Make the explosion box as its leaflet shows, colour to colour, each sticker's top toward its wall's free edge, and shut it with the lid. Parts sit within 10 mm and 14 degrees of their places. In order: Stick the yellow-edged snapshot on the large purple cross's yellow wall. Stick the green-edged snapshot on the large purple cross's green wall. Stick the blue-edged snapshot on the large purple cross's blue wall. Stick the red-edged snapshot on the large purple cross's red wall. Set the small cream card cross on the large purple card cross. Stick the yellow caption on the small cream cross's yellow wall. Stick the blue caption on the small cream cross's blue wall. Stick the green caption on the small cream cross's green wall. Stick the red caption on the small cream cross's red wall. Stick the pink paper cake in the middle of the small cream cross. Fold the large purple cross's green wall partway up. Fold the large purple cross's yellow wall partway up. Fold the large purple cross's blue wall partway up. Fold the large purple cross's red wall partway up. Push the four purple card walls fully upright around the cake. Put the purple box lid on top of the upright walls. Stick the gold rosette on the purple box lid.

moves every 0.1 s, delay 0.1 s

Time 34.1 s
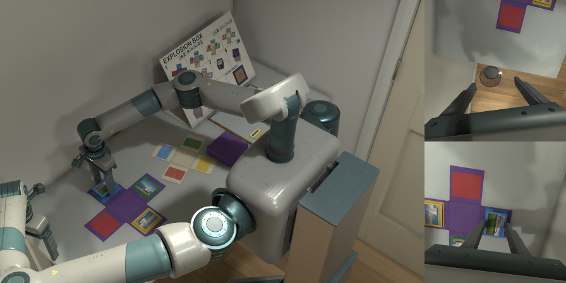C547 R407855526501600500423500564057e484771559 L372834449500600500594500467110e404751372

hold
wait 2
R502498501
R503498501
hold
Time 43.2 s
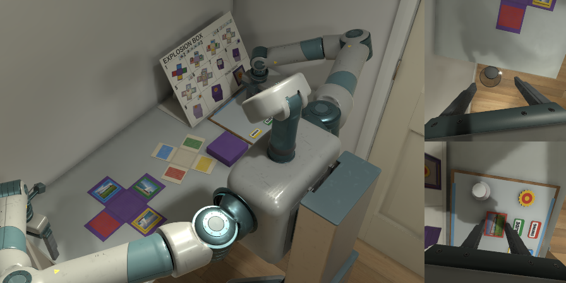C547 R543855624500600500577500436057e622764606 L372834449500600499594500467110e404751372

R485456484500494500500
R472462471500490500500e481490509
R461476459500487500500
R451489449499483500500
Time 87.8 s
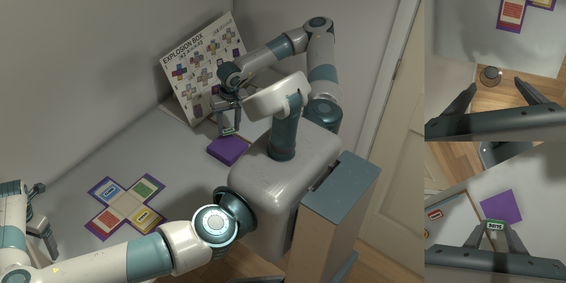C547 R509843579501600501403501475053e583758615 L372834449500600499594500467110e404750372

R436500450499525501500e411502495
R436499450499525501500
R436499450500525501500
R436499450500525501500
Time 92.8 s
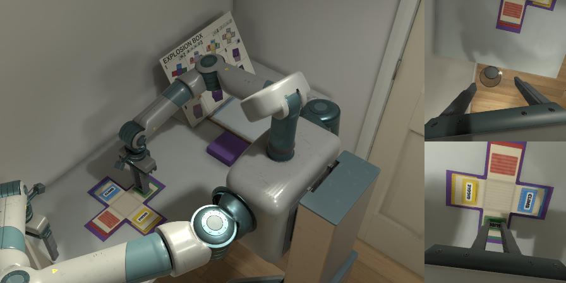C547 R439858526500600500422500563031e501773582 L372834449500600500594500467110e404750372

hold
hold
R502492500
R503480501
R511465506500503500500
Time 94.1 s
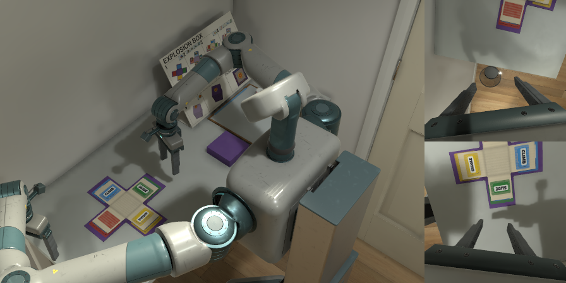C547 R469844545499600501450499587070e532763605 L372834449500600500594499467110e404751372

R573501544500525499500e582499529
R573500544500525499500e585497523
R572500544500525499500e588497517
R572500544500525499500e592497511
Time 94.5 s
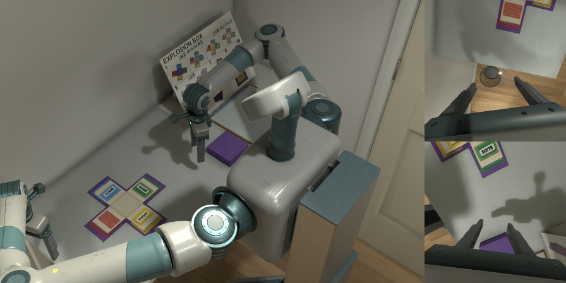C547 R493844560499600500478500597070e562763614 L372834449500600500594500467110e404750372

R571499544500525499500
R572499544500525499500
R572500543500525499500
R572500543500525499500
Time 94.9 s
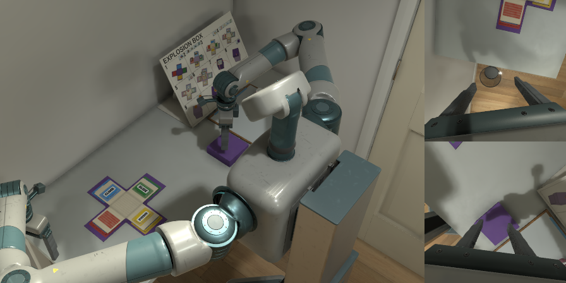C547 R517844575499600500507500600070e596762614 L372834449500600500594500467110e404750372

R571500543500525499500
R571500543500525499500
R570499543501525499500
R569499542501524499500
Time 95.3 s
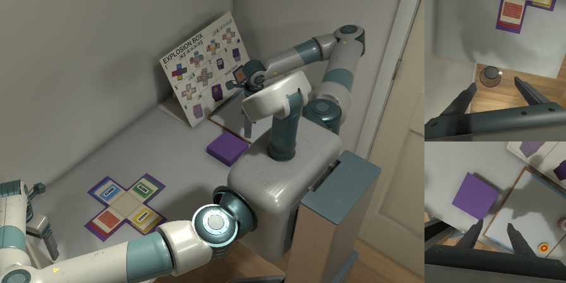C547 R544844592500600500540501592070e627761603 L372834449500600500594500467110e404750372

R565501540501523500500
R555507533500519500500
R542514526501515500500
R526520515501509499500
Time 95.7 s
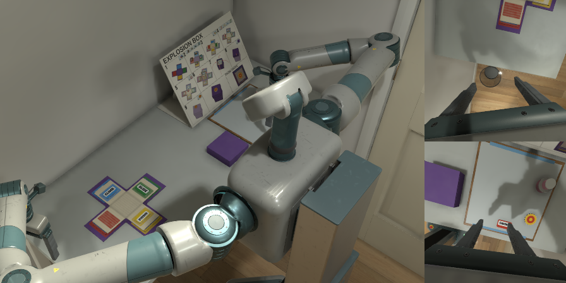C547 R562846603499600500559501581070e646759591 L372834449500600500594500467110e404750372

R513522508
R504516502
R501508500500500500500
hold
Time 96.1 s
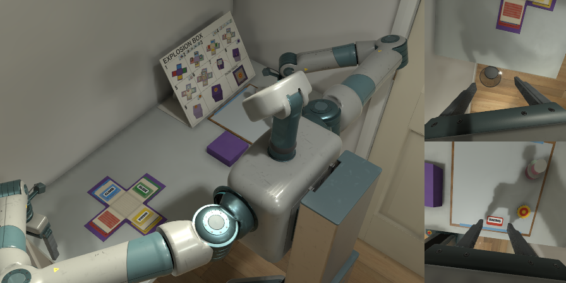C547 R567852606500600500563500577070e646759591 L372834449500600499594500467110e404750372

hold
R501499499
hold
hold
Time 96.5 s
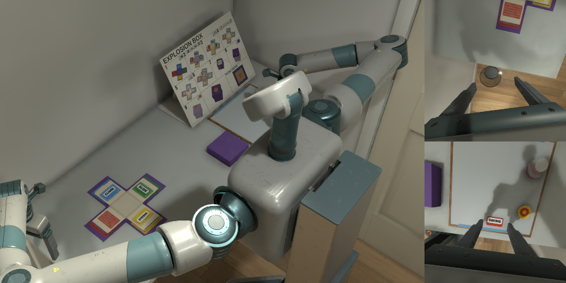C547 R567853606500600500563500577070e646759591 L372834449500600500594500467110e404750372

hold
R499500498
hold
hold
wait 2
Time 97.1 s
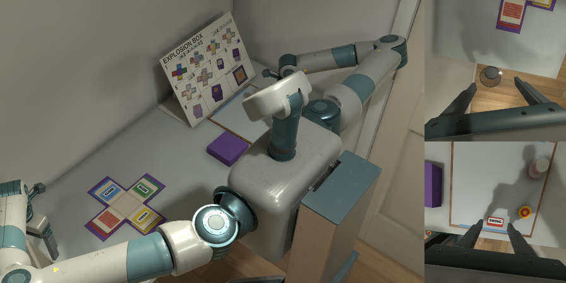C547 R566853606500600500563500577070e646759591 L372834449500600500594500467110e404750372

R499506500
R498514500
R498518500
R499516500
R500509500
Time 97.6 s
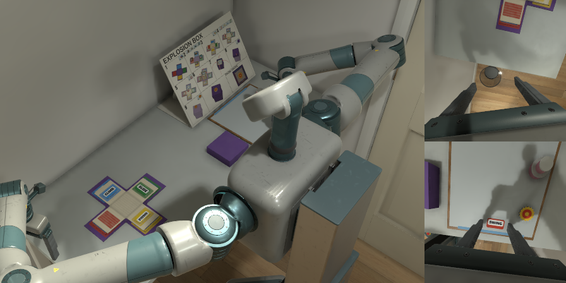C547 R566857606500600500563500577070e644760593 L372834449500600500594500467110e404750372

R501504499500500500473
hold
hold
hold
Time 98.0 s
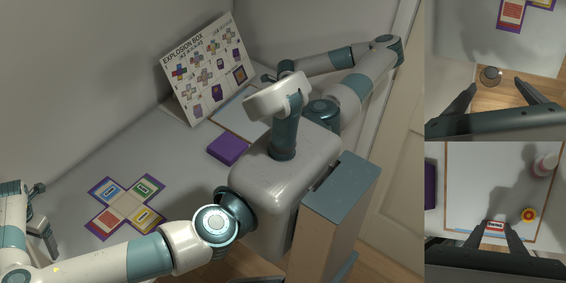C547 R566859606500600500563500577053e643760593 L372834449500600500594500467110e404750372

R501498499
R501489499
R499478498
R492464494500498500500
R483456487500495500500
R468462476500490500500
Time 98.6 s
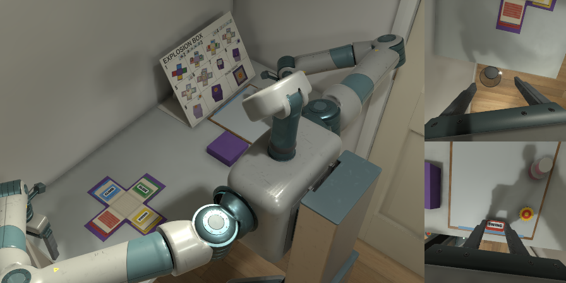C547 R564851605500600500562500578053e645759592 L372834449500600500594500467110e404750372

R455476466500486500500
R444489458500483500500e444505537
R438496454500482500500e430502541
R436498452500481500500e418503539
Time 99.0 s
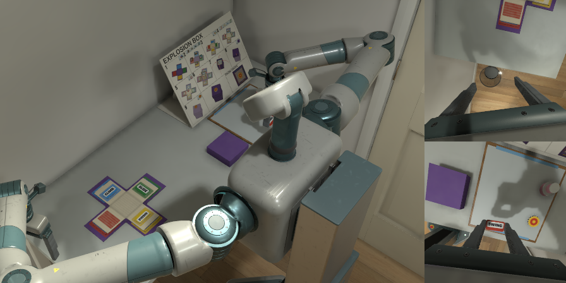C547 R549843594500600500549500587053e629761602 L372834449500600499594500467110e404750372

R436499451499481500500e412503535
R436499450499480500500e406505529
R435499450499480501500e404505522
R435499450500480501500e401504515
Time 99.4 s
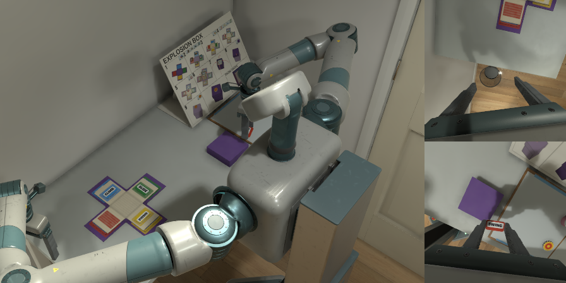C547 R524843576501600500525499597053e598762614 L372834449500600499594500467110e404750372

R435499451499481501500e401505506
R436500451499481501500e402504498
R436499451499481501500e405504491
R435499451500480501500e406504484
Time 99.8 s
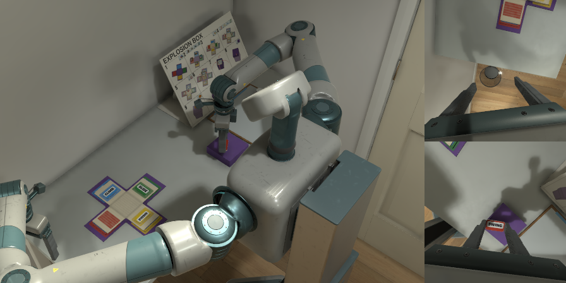C547 R504843561501600500505500600053e564763614 L372834449500600499594500467110e404750372

R435499451500480501500e410504478
R435499451500480501500e414502472
R436499451500481501500e419500467
R436499451500481501500
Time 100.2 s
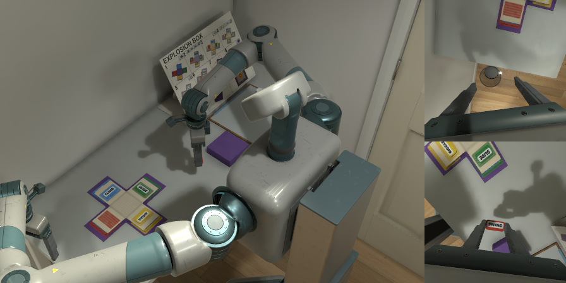C547 R481843545501600500482500598053e533763606 L372834449500600500594500467110e404750372

R436499452500481501500
R436499452499480501500
R435499452499480501500
R435499452499480502500
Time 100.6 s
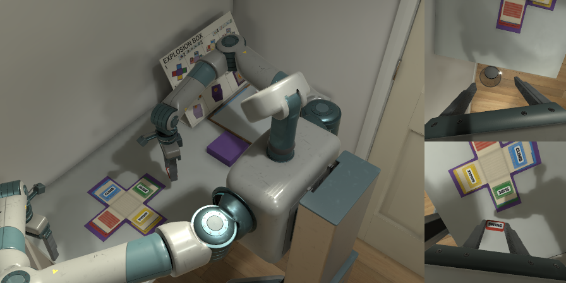C547 R456843526501600500457500590053e509764591 L372834449500600500594500467110e404751372

R436499452500481502500
R436499452500481502500
R436499453500481501500
R438499454500481501500
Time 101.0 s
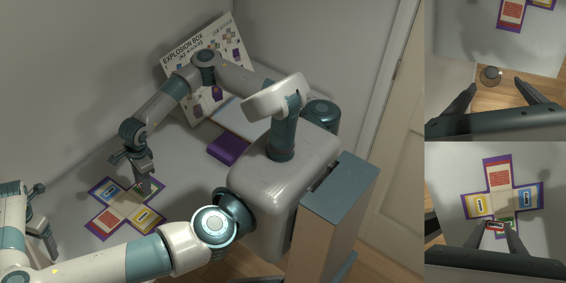C547 R437843512501600500440501580053e491765571 L372834449500600500594500467110e404750372

R443501458500482502500
R453511465500485502500
R464521475500489502500
R479527486
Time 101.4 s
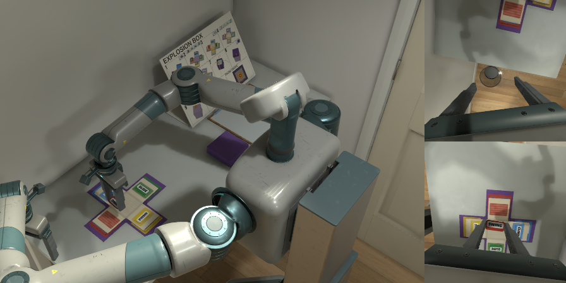C547 R418845497501600500425501566053e480768552 L372834449500600500594500467110e404750372

R490525495500497502500
R498517500
hold
R501502501
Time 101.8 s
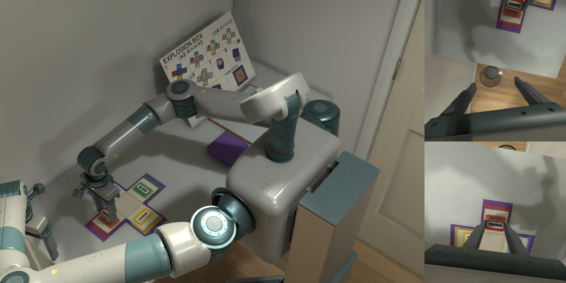C547 R413853495500600500422500563053e479772548 L372834449500600500594500467110e404750372

hold
hold
hold
hold
hold
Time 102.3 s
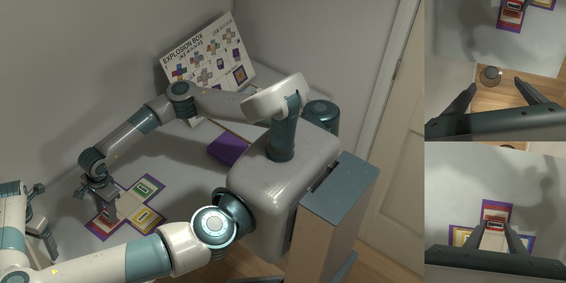C547 R413853495500600500422500563053e479772548 L372834449500600500594500467110e404750372

R502498501
R503498501
hold
R502499501
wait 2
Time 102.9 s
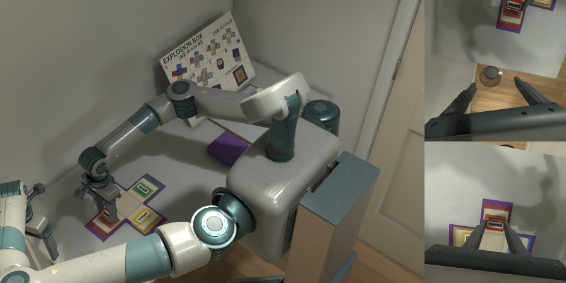C547 R414853495500600500422500563053e479772549 L372834449500600500594500467110e404750372

R501506500
R501513499
R501516499
R501513500500500500500
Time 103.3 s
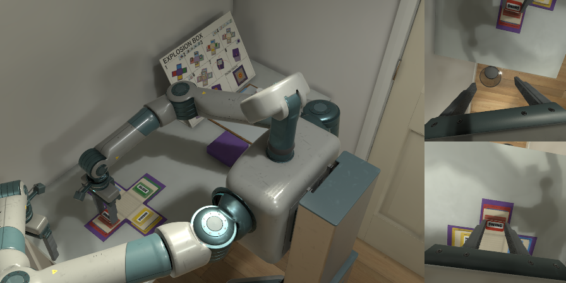C547 R414857495500600500422500563053e479774548 L372834449500600500594500467110e404750372

R502507500
R502503500500500500510
R502500500500500500509
hold
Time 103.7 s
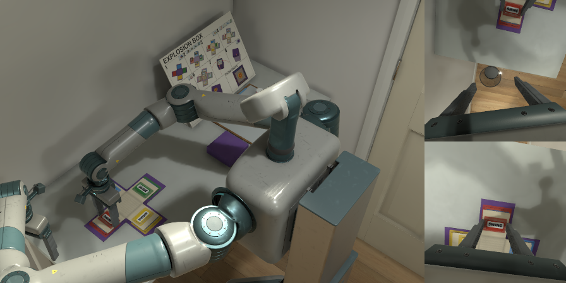C547 R414859495500600500422500563062e479775547 L372834449500600500594500467110e404750372

R501495500
R501491500
R501491500
hold
hold
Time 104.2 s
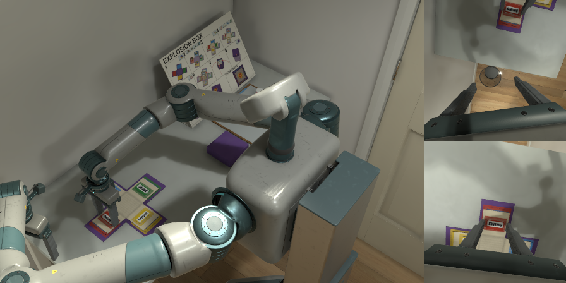C547 R414857495500600500422500563062e479774548 L372834449500600500594500467110e404750372

R502498501500500500469
hold
hold
R501499500
